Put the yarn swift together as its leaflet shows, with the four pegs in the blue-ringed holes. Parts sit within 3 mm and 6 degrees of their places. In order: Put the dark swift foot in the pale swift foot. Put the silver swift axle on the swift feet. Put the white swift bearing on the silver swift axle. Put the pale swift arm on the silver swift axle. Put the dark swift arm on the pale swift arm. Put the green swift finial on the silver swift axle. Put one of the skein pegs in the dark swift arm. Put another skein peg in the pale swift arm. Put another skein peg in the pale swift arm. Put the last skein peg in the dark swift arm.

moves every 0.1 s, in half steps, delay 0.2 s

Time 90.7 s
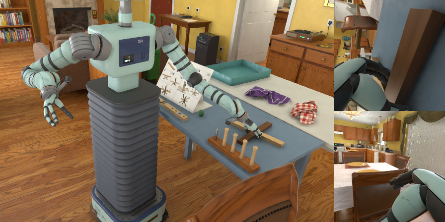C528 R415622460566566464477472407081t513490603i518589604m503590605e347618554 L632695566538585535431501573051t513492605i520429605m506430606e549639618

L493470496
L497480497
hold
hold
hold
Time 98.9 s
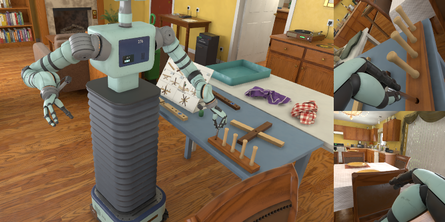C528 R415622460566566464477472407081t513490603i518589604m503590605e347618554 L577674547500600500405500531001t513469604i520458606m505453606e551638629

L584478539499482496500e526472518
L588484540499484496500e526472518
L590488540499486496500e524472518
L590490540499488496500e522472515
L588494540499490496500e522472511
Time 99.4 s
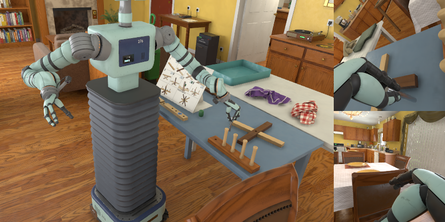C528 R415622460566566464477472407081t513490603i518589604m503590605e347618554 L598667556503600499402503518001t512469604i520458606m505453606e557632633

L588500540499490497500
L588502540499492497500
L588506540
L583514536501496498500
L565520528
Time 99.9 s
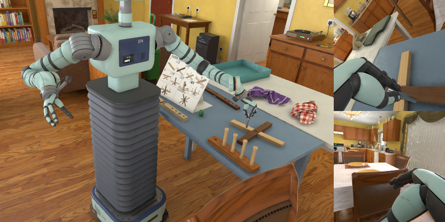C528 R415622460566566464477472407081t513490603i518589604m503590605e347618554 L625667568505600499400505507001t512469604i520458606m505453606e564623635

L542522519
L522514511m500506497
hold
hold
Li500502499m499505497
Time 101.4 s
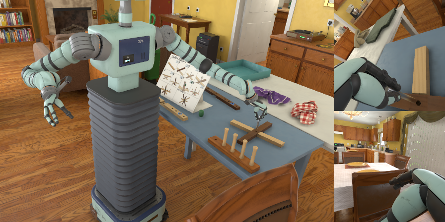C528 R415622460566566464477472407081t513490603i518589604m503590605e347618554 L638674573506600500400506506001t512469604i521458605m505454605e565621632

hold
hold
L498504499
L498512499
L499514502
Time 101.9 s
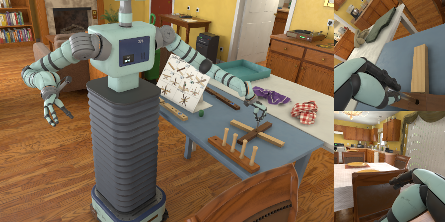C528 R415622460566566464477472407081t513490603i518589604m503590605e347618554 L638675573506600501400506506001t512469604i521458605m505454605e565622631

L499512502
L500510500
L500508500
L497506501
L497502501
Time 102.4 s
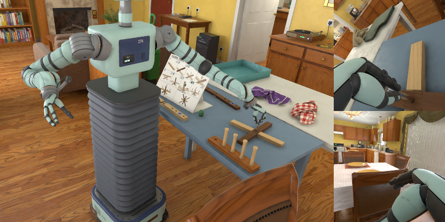C528 R415622460566566464477472407081t513490603i518589604m503590605e347618554 L638680573506600501400506506001t512469604i521458605m505454605e564623630

hold
hold
Lt500495499m500503499
Lt500498500i500501500m500501500
Lt500501500i500499500m500499500
Lt500501500i500499500
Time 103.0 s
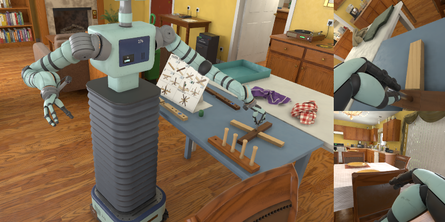C528 R415622460566566464477472407081t513490603i518589604m503590605e347618554 L638681573506600501400506506001t512469604i521458605m505454605e564624630

Lt500502499i501496500m500498499
Lt500502500i501494501m500498500
Lt500505500i501490500m500494500
Lt501510500i501484500m500490500
Lt501507500i500486500
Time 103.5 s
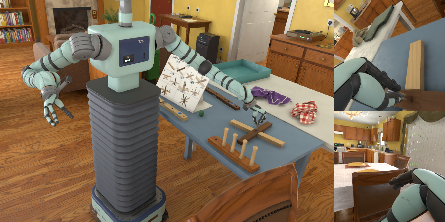C528 R415622460566566464477472407081t513490603i518589604m503590605e347618554 L638681573506600501400506506005t512472604i521458606m505451605e564624630

Li499491500m501495500
hold
Li499499499
hold
hold
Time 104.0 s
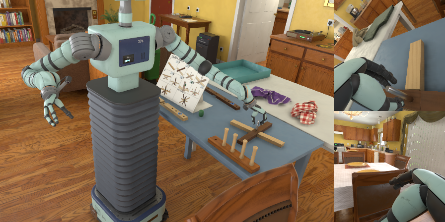C528 R415622460566566464477472407081t513490603i518589604m503590605e347618554 L638681573506600501400506506026t513480605i520442606m506441605e564624630

L500494500
L500474500
L499450502
L497432503e514478523
L494422506
L488416513
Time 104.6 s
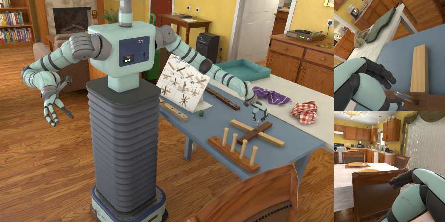C528 R415622460566566464477472407081t513490603i518589604m503590605e347618554 L638673573506600501400506506026t513480605i520442605m506441605e565622631

L481412521
L472418531
L463430537
L463452537
L469474532
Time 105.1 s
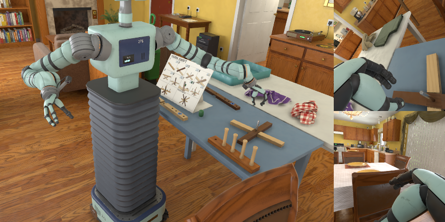C528 R415622460566566464477472407081t513490603i518589604m503590605e347618554 L633651579507600500400507506026t513480605i520441605m506441605e567616642

L482488517
hold
hold
L500500500
hold
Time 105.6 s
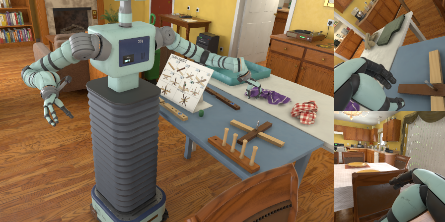C528 R415622460566566464477472407081t513490603i518589604m503590605e347618554 L627647584506600501400506506026t513480605i520441605m506441605e566614650

B493502506
B482506516
B470509526
B459512536
B450514543
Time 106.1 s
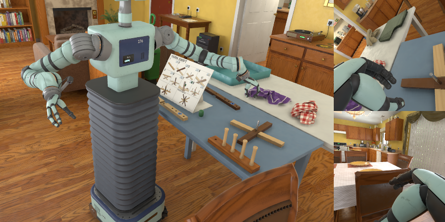C528 R418623463567567468482473406081t513490603i518589604m503590605e345618556 L625647597506600502400506501026t513480605i520441605m506441605e559614663

B444516548
B442516551
B443516551
B446515547
B452514542
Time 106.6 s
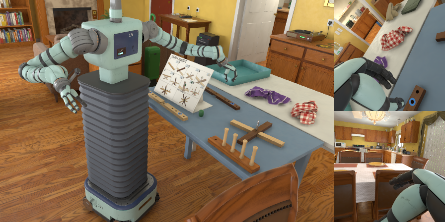C528 R424622486572566478497472404081t513490603i518589604m503590605e339618562 L606647652506600502401506485026t513480605i520441605m506441605e535614699

B461511534
B472508525
B484505514
hold
hold
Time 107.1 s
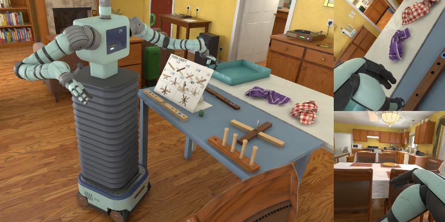C528 R427622504575566488510472405081t513490603i518589604m503590605e332618567 L584646692506600502404506472026t513480605i520441605m506441605e505614732

hold
hold
hold
hold
hold
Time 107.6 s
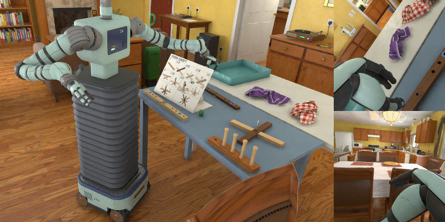C528 R428622502574566489510472404081t513490603i518589604m503590605e332618567 L586647691506600503404506472026t513480605i520441605m506441605e505614732

hold
hold
L496476513498498499500t500505500i500495500m500495500
L487458536494496498500t500511500i500489500m500489500
L476466564488494498500t500516500i500485500m500485500
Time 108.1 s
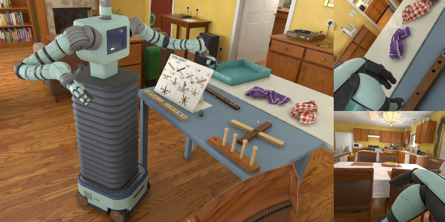C528 R428622502574566489510472404081t513490603i518589604m503590605e332618567 L585645692506600502404506471028t513481605i520440605m506440605e504613734

L469482587484492497500i500488500m500488500
L469498595484490497500
L469512595484490497500
L469522593485490495500
L470528589485490495500
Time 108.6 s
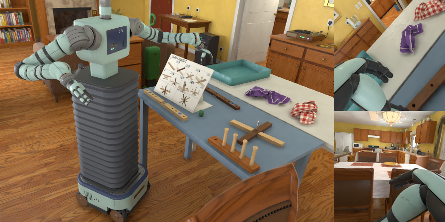C528 R428622503574566488510472405081t513490603i518589604m503590605e332618567 L578642714509599488407504463059t513496605i520425605m506425605e489607750

L471534587485490495500
L471538587485490495500
L472544585487490496500
L475548582487490494500
L476554578487490494500
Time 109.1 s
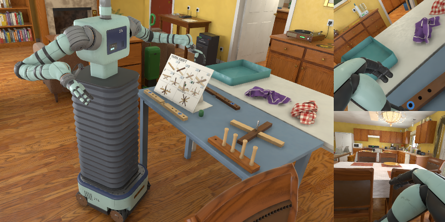C528 R428622503574566488510472405081t513490603i518589604m503590605e332618567 L571651736514596476411502455059t513497605i520425605m506425605e473610756

L477560575487490494500
L479566567487490494500
L482574559489492495500
L487582548491492495500
L493584536493494496500
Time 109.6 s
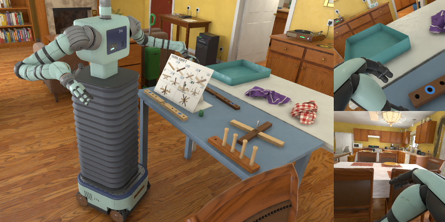C528 R428622503574566488510472405081t513490603i518589604m503590605e332618567 L564668757522591465415500447059t513497605i520425605m506425605e462616756

L500576515497496497500
L504560501
L504534495
L501508496500500500500
hold
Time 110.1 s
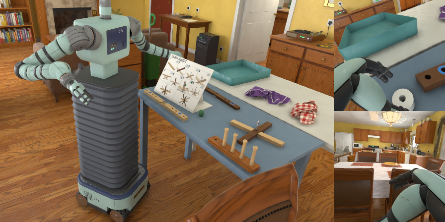C528 R428622503574566488510472405081t513490603i518589604m503590605e332618567 L563688764526588461417500444059t513497605i520425605m506425605e465626749

L501496498
hold
hold
L503496499
hold
hold
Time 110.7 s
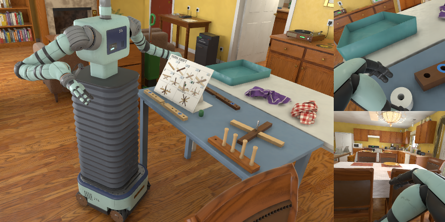C528 R428622503574566488510472405081t513490603i518589604m503590605e332618567 L563689763526588461417500444059t513497605i520425605m506425605e466627749

hold
L503514497
L504528493
L505532491500498500500
L502528492
L503514497
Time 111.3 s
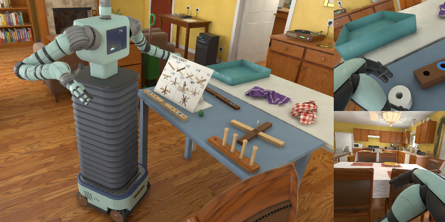C528 R428622503574566488510472405081t513490603i518589604m503590605e332618567 L564693763526588461417500444059t513497605i520425605m506425605e468629746

L501502498
hold
hold
hold
hold
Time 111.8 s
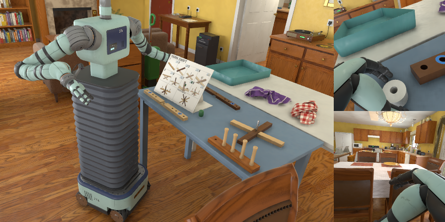C528 R428622503574566488510472405081t513490603i518589604m503590605e332618567 L564696762527588461417500444059t513497605i520425605m506425605e469630745

Lt500495500i500506500m500505500
hold
Lt500495500i500505500m500505500
Lt500496500i500505500m500505500
Lt500496500i500505500m500505500
Lt500496500i500505500m500505500
Lt500496500i500505500m500505500
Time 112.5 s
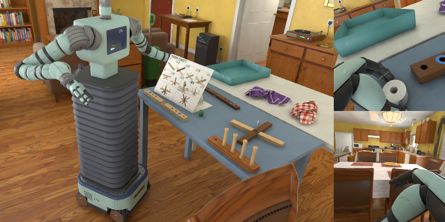C528 R428622503574566488510472405081t513490603i518589604m503590605e332618567 L564696762527588461417500444048t513491605i520431605m506431605e469630745

Lt500496500i500505500m500505500
Lt500496500i500505500m500505500
Lt500499500i500505500m500505500
Lt500498500i500501500m500501500
Lt500490499i500503499m500503499
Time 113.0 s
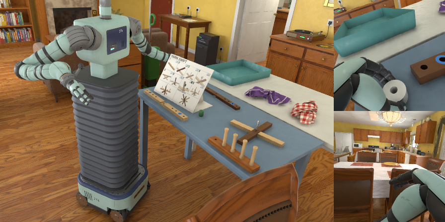C528 R428622503574566488510472405081t513490603i518589604m503590605e332618567 L564696762527588461417500444036t513487605i520439605m506438605e469630745

Lt501483497i499505499m500505498
Lt501482496i499507498m499507497
L501490498t501482496i499509498m499509497
L501476498i499510498
L500462500
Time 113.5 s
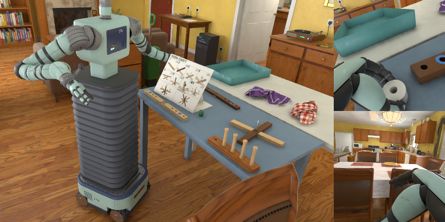C528 R428622503574566488510472405081t513490603i518589604m503590605e332618567 L564696762527588461417500444033t513485604i520439605m505439605e469630745

L500450500
L501438498
L501424498e480472525
L501418498
L501416498
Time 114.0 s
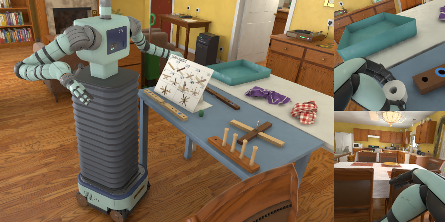C528 R428622503574566488510472405081t513490603i518589604m503590605e332618567 L564685762527588462417500444033t513485604i520440605m505439605e465625750

L501416498
L501416498
L503416499
L503416497
L501416496
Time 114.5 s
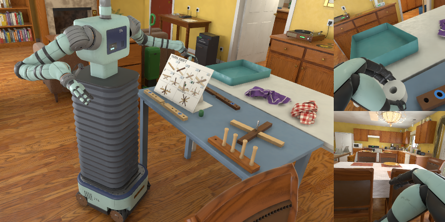C528 R428622503574566488510472405081t513490603i518589604m503590605e332618568 L564663762527588462418500443033t513485604i520440605m505439605e461615757

L501418498
L501418498
L501416498
L501416498
L503418499
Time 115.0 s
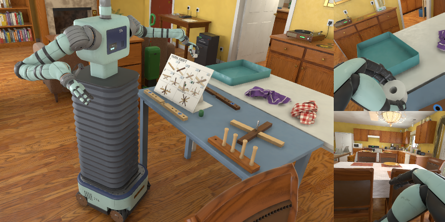C528 R428622503574566488510472405081t513490603i518589604m503590605e332618568 L564640762527588461417500444033t513485604i520440605m505439605e459602763

L503418497
L501422496
L501442498
L501474498
hold
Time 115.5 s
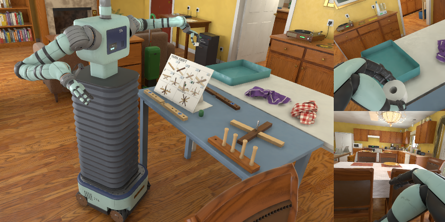C528 R428622503574566488510472405081t513490603i518589604m503590605e332618568 L564618762527588461417500444033t513485604i520440605m505439605e460590765

hold
hold
B502497501
B506492503
L502494492 B511487506
B515481508
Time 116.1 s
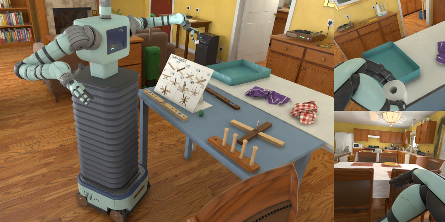C528 R428622503574566488510472405081t513490603i518589604m503590605e332618567 L564615762527588461417500444033t513485604i520440605m505439605e460589765

B519476510
B524471512
B528466514
B531462515
B534459517
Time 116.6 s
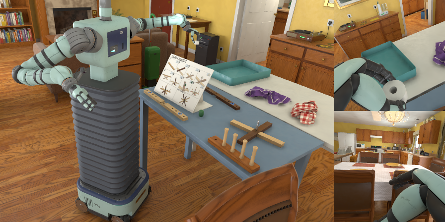C528 R436622488575566491513472405081t513490603i518589604m503590605e338618549 L563615752528588462419500441033t513485604i520440605m505439605e459589752

B537455519
B539452520
B541450520
B543448521
B544447522
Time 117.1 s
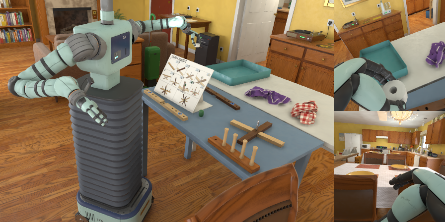C528 R453622460575566496520472406081t513490603i518589604m503590605e351618514 L562615732530588464424500435033t513485604i520440605m505439605e459589724

B545446523
B545446523
B544446522
B544447522
B543449521
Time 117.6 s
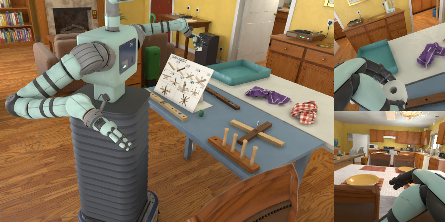C528 R478622426575566503528472408081t513490603i518589604m503590605e372618471 L564615706533588467429500429033t513485604i520440605m505439605e461589690

B541451520
B538453519
B536456518
B533460517
B530464515
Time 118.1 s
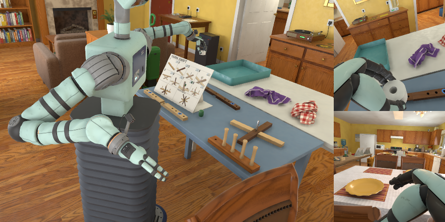C528 R504622395575566509535472411081t513490603i518589604m503590605e394618433 L567615682536588470435500424033t513485604i520440605m505439605e466589657

B526468513
B522473511
B518478509
B514483507
B509488505
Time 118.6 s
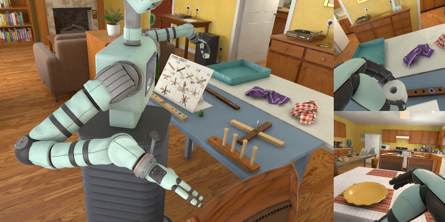C528 R524623376574566513540472413081t513490603i518589604m503590605e412618407 L570614665537588472440500420033t513485604i520440605m505439605e470589636

B505494503
hold
hold
hold
hold
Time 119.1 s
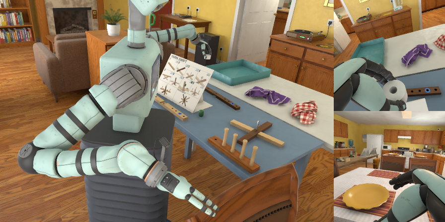C528 R529622370574566514542472413081t513490603i518589604m503590605e417618400 L571614661538588473441500419033t513485604i520440605m505439605e472589629

hold
hold
Le505522497
Le514552494
Le526574489
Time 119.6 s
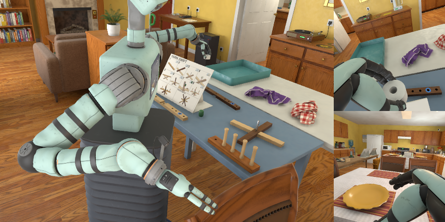C528 R529622371574566514541472413081t513490603i518589604m503590605e417618400 L571615661538588472441500419033t513485604i520440605m505439605e472589630

Le538582485
Le546580479
Le556574475
Le563568471
Le568562469
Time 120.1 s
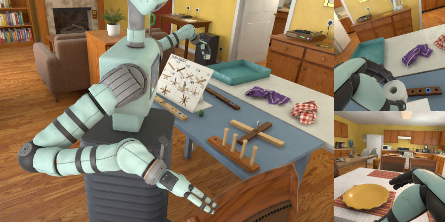C528 R529622371574566514541472413081t513490603i518589604m503590605e417618400 L571615662538588472441500419033t513485604i520440605m505439605e480608626

Le573552466
Le551530478
hold
hold
hold
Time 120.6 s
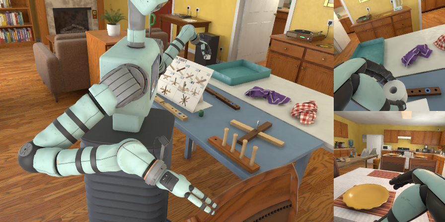C528 R529622371574566514541472413081t513490603i518589604m503590605e417618400 L571615661538588472441500419033t513485604i520440605m505439605e497623618

hold
L518486476
L536478452500502500500
L552484434500504500500
L562498421500506500500e531508489
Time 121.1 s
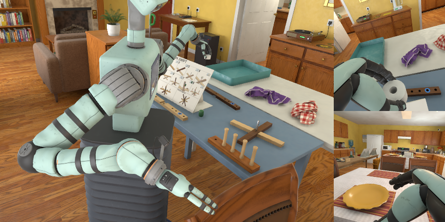C528 R529622371574566514541472413081t513490603i518589604m503590605e417618400 L572614660538588472441500419033t513485604i520440605m505439605e498623618

L566508416t500483497i498510498m501509498e535514482
L566512414500504500500e535514482
L564516415500504500500e536514480
L563522417500504500500e539516476
L563524417500504500500e540516473
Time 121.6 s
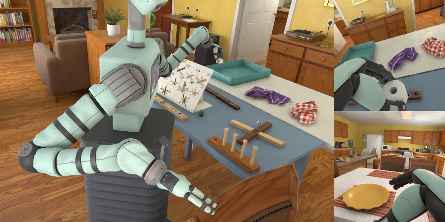C528 R529622371574566514541472413081t513490603i518589604m503590605e417618400 L589614639536589472438500421033t512485605i519440605m506439605e505625615

L563528417500504500500t503482496i499509498m500508498
L562530421
L560534420
L558536422498502499500
L557538423
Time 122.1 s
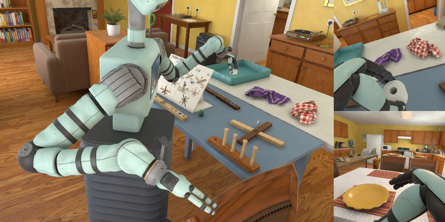C528 R529622371574566514541472413081t513490603i518589604m503590605e417618400 L608623613535589471436500423033t512485605i519440605m506439606e519630605

L557544425501502498500
L557548425
L553554429500502500500
L552560432
L549566438
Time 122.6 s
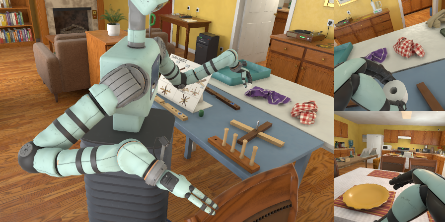C528 R529622371574566514541472413081t513490603i518589604m503590605e417618400 L623635594535589471435500424033t513485605i519440605m506439606e527633595

L543572442
L536582452
L528588463
L518580476
L507568490
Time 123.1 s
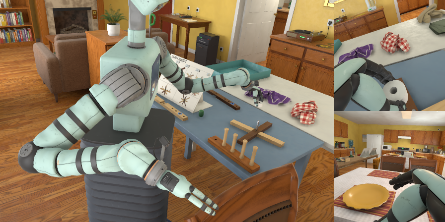C528 R529622371574566514541472413081t513490603i518589604m503590605e417618400 L636655577534589470434500425033t513485605i519440605m506439606e534635584

L498540499
hold
L497498503
hold
hold
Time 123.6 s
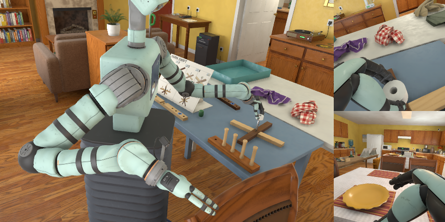C528 R529622371574566514541472413081t513490603i518589604m503590605e417618400 L638670573534589470434500425033t513485605i519440605m506439606e534637580

hold
L499498502
L497498503
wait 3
L501510503
L501522503
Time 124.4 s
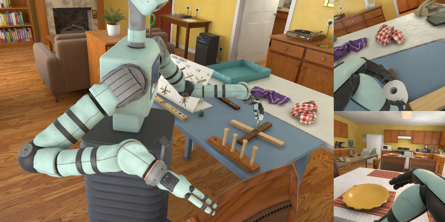C528 R529622371574566514541472413081t513490603i518589604m503590605e417618400 L638670573535589470434500424033t513485605i519440605m506439606e534637580

L500520500
L499514502
L499506502
L498502499
L498500499
